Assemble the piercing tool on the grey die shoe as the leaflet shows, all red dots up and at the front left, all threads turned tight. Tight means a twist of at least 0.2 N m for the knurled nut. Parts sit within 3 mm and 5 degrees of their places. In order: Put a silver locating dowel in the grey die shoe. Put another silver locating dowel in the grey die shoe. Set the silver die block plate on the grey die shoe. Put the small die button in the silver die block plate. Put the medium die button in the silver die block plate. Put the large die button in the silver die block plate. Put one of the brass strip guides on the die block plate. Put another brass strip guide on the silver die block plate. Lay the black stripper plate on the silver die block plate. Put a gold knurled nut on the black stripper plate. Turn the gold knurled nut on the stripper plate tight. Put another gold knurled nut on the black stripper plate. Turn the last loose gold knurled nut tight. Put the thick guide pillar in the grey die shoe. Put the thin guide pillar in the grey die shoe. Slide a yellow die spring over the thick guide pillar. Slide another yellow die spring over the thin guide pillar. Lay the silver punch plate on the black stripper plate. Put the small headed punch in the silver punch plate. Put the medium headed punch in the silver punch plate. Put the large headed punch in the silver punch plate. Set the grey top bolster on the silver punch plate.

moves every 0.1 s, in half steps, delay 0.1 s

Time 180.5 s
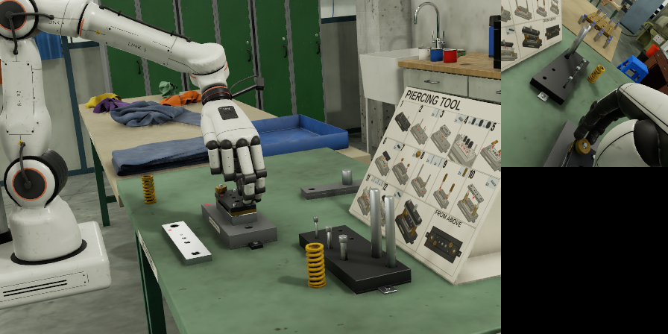C514 R490592578501600500530499405042t521537676i535600679m509600679r486557594l470556584e378493604

R457502479i498492499m500496499
R483502471i498490498m500501500
R506500464i499494499
R525500464i499500500
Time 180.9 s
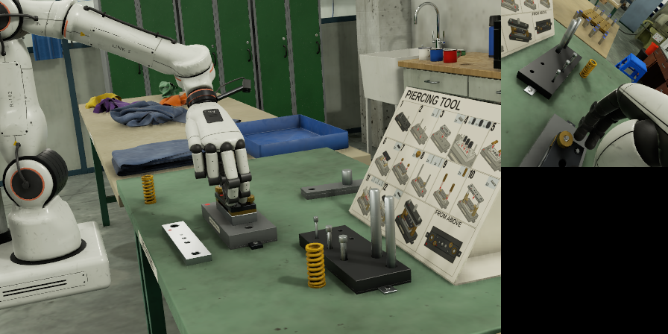C514 R484592572501600500530500404036t521537676i534594677m509594677r486557594l470556584e371493604

R533498473i500502501
R541498490
R543498505
R544498516
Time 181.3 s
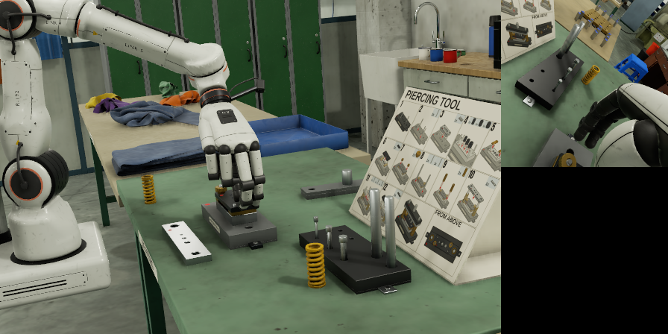C514 R492592568500600501529501404041t515533676i533596678m509595677r486557594l470556584e379493604

R543500521t510507500
R531500528t510512500
R514500536
R504498526t499501500
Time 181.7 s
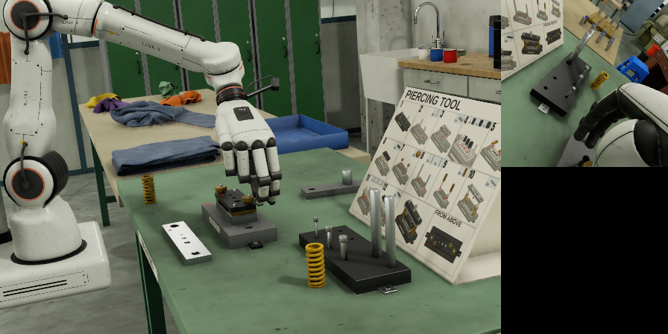C514 R499592574500600500529500404036t523538677i533596678m509595677r486557594l470556584e386494604

R501498509t498498500
hold
Rt499499500
R497498502
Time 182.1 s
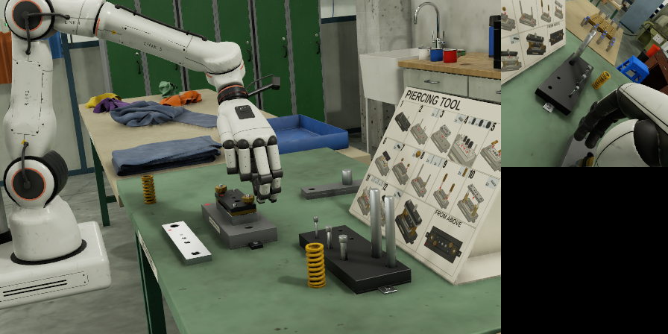C514 R500592576500600500529500404037t522538677i533596678m509595677r486557594l470556584e387494605

R490500518
R480500528
R468498517
R459498497
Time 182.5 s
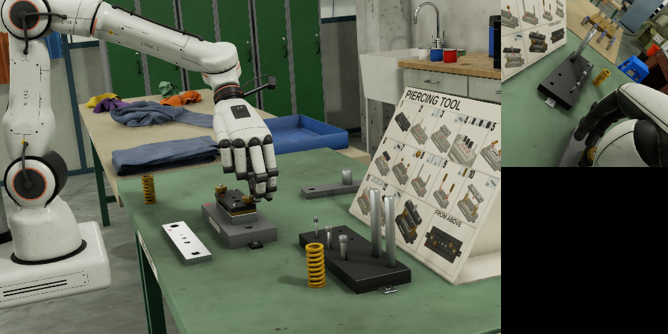C514 R497592580501600500530499404038t522538677i533596678m509599678r486557594l470556584e385494605

R450502486
R448502487m499489498
R454500485m499490498
R457502479i498492498m500496499
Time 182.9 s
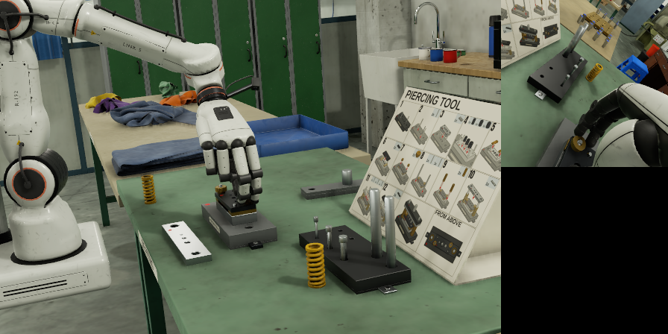C514 R488592577502600500530499405041t522538677i536604680m509595678r486557594l470556584e376493604

R480502470i498489498m500501500
R506500464
R525500464i500499500m500502501
R533498473i500502501
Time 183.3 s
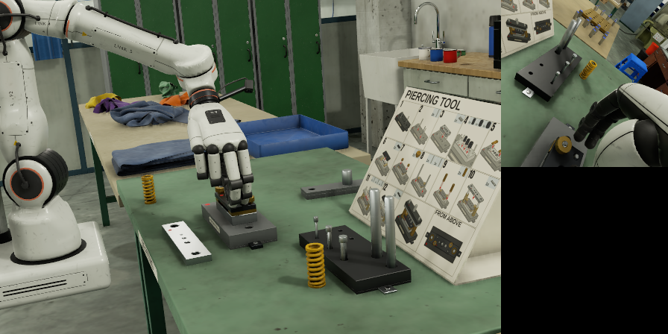C514 R486592570501600501530500404035t522537677i533593678m509595678r486557594l470556584e372493604

R541498490m500501500
R543500505
R544498516
R546498522t511506500
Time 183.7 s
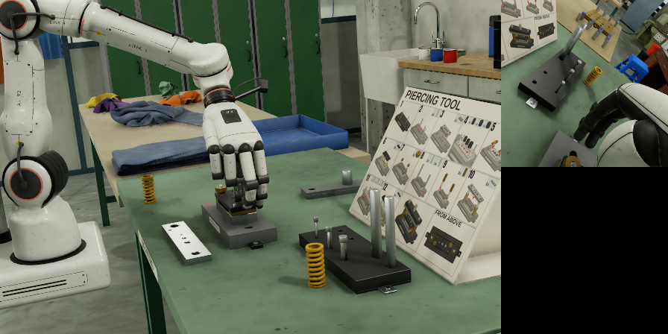C514 R494592569499600501530501405045t512530677i533596679m509596678r486557594l470556584e381493604

R534498529t512511499
R514500538
R495498543t500501500
R479498536t498498500
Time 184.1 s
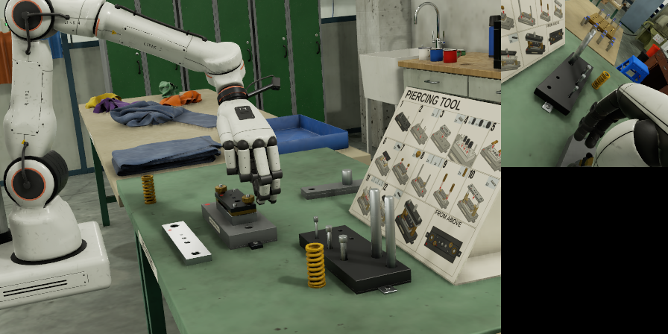C514 R500592576500600500529500404035t524539676i533596679m509596678r486557594l470556584e387494604

R467498515
R459498497t498499500
R450502486m499495498
R447502485m499490497
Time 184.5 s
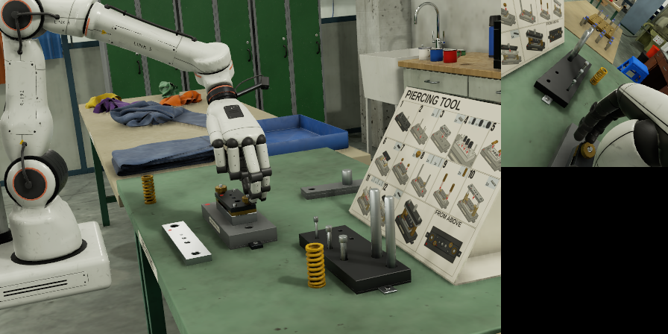C514 R493592578501600500530499405042t522537676i533596679m510604680r486557594l470556584e381493605

R453500484i500499499m499489497
R457502479i498493498m500495499
R480500470i498490498m500501501
R506498464
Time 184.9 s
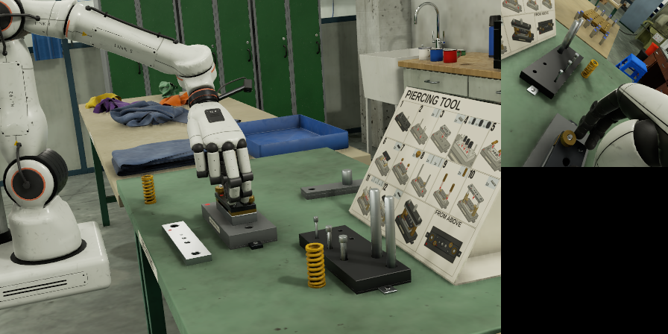C514 R484592574501600500530500404036t521537677i534597678m509593677r486557594l470556584e372493604

R525500464i500499500
R533500473i500502500
R539498491
R542498508
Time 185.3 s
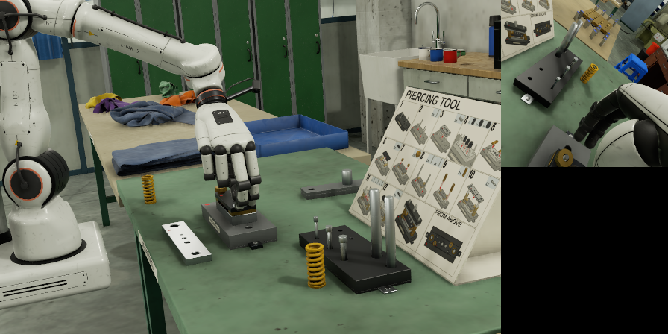C514 R490592568500600501529501404038t520536677i533595678m509595678r486557594l470556584e376493604

R544498516t505502500
R546498522t512504500
R535500531t515509500
R515500537t507508499
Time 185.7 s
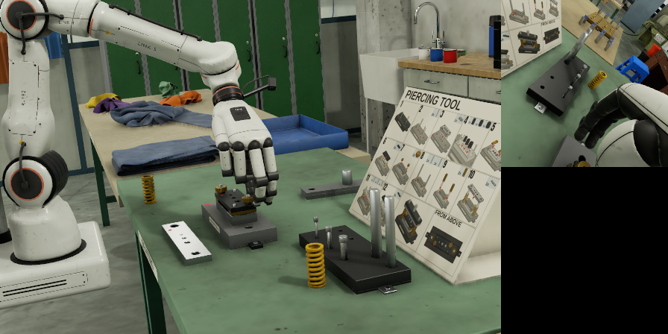C514 R499592572500600500530500405039t521535677i533596678m509595678r486557594l470556584e385494604

R495498543t500501500
R480498537t497499500
R465500516
R457500495
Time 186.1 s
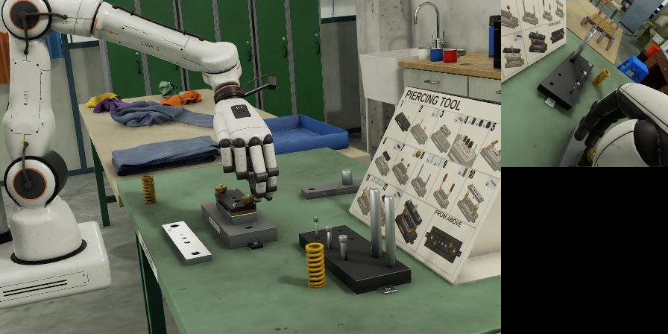C514 R497592580501600499530499404038t522538676i533596678m509598679r486557594l470556584e385494605

R450502486
R448500487m498490497
R451500485i500499500m499490497
R457502479i498492499
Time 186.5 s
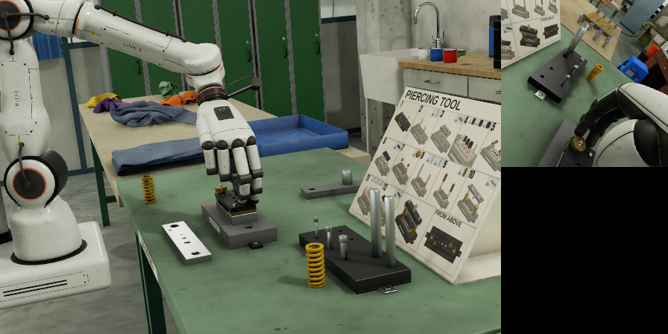C514 R488592577501600500530499405041t522537676i535604679m509596678r486557594l470556584e376493604

R480500470i498490499m500501500
R505498462i499494499
R525500464i500499500
R533500473i501502500m500501501
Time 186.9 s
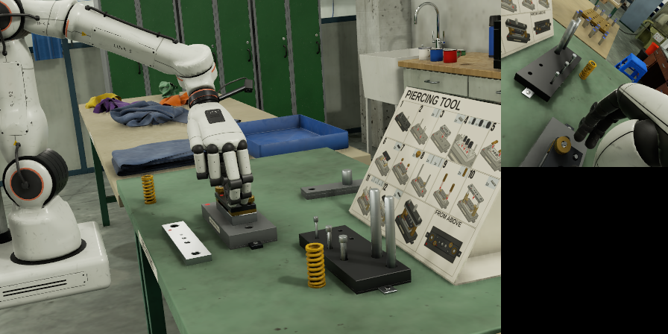C514 R486592570501600501530500404036t522537676i533594678m508595677r486557594l470556584e372493604

R539498491
R543498505
R544498516
R543498521t511505500
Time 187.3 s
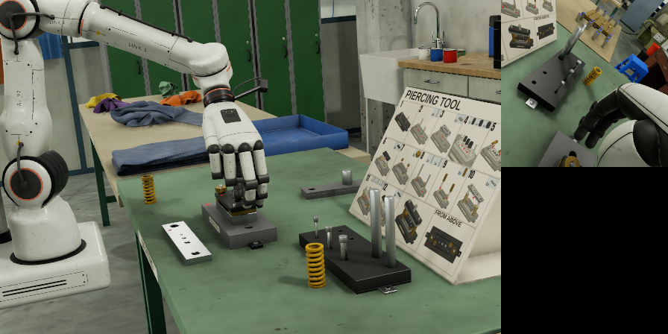C514 R493592569499600501530501404043t510531676i534596678m509596678r486557594l470556584e380493604

R518500526t514510500
R486500527499494498500t508509499
R470498516499464498500t500502500
R472498500500436500500t497499500
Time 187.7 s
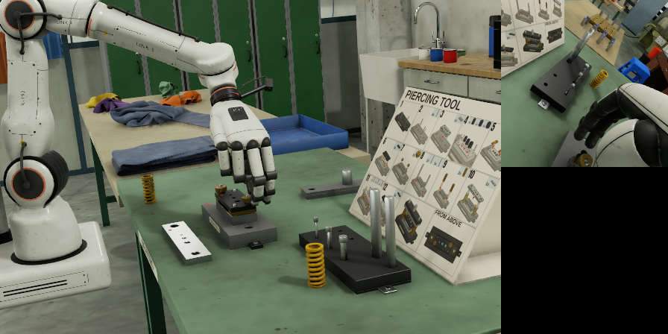C514 R496592574500600500535500406035t525539676i534596678m508596678r486557594l470556584e383493604

R481498495502430499500
R492498498502436499500
R496498498502442499500t499499500
R496498498501452497500
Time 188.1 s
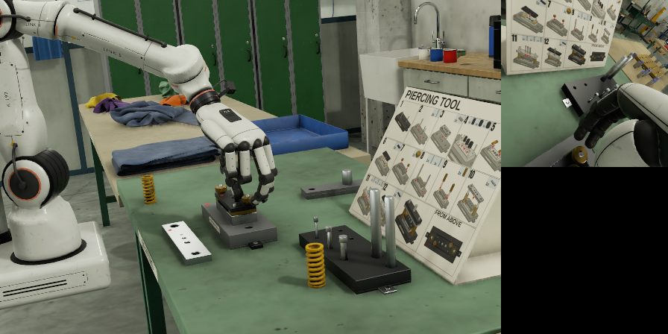C514 R492592574499600500576501435037t522538676i534596678m508596678r486557594l470556584e368493605

R498496497501460497500
R497496499501462497500
R499498498501464497500
R499498498501476497500
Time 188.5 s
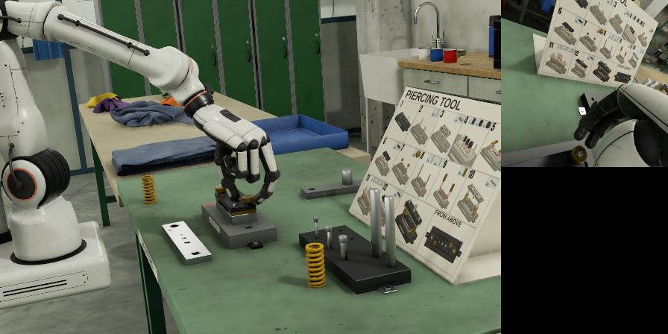C514 R492592574500600500593500462037t521537676i534596678m508596678r486557594l470556584e365493606

hold
hold
R499500498500500500500
hold
Rt500501500i500499500m500498500
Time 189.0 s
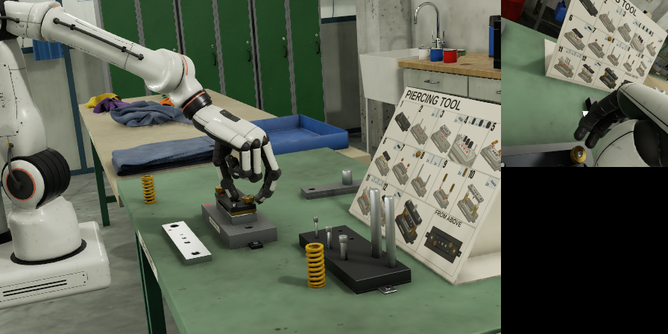C514 R492592574500600500595500470037t521537676i534596678m508596678r486557594l470556584e365493607

Rt500504500i500496500m500495500
Rm500495500
R500500500t500504500i500496500m500495500
Rt500504500i500496500m500495500
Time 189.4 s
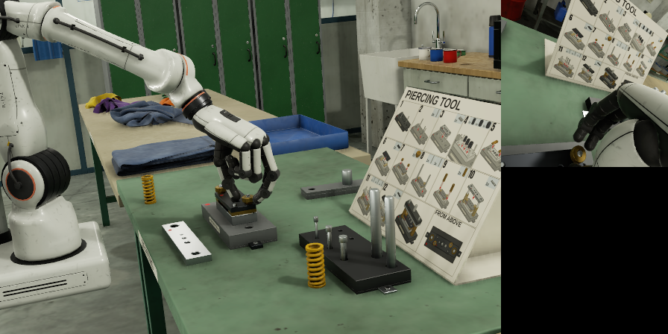C514 R492592573500600500595500470030t522541676i534592678m508591678r486557594l470556584e365493607

Ri500496500m500495500
Rt500504500i500495500m500495500
Rt500504500i500495500m501495500
Rt500504500i500495500m501495500
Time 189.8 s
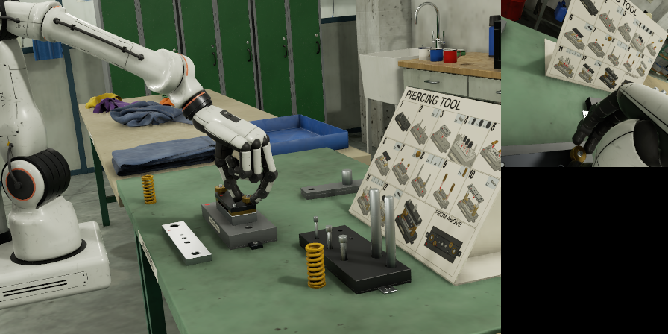C514 R492592574500600500595500470020t522545677i534587678m508585678r486557594l470556584e365493607

Rt500499500i500495500m500499499
Rt500509497i499496498m499495497r500500499l500500499
Rt502523492i498491496m499489494r500500496l500500497
R497500499t503529490i497488495m499486494l501501496
R499498498500502500500t502524492i498490496m500488495r500500496l501501496
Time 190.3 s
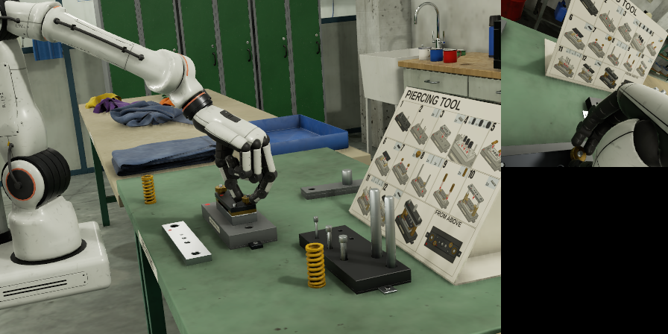C514 R492592574500600500595500469016t522547676i534584677m509583678r486557593l470556583e365493607

R500498500501506502500i498490497r500500496l501501496
R500500500500512500500r500500496
R500500500500516500500t502523493r500501496l501501497
R500498500500516500500t502525492i497489496m499488495r500501496l500501497
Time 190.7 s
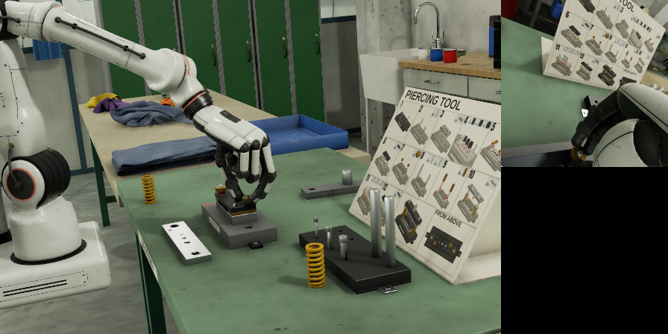C514 R492592573500600500594500465015t522547676i534584677m509583678r486557587l470557578e365493607

R500500500500518500500t503528490i497487495m499486493r500501496l500501497
R499500498500518500500t504529490r500501496l500501497
R499500498500516500500r500501497l500501497
R499500498500516500500t506528490r500501497l500501498
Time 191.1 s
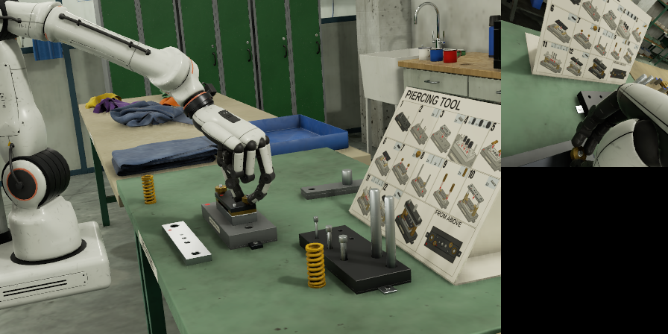C514 R492592573500600500588500452014t520547676i534583677m510583678r486558582l469558574e365493606

R499500498500516500500t506530489m498485493r499502498
R499498498499516503500t507532488i497486495m498484493
R499498498499516503500t507533488r499502499
R499500498500518500500
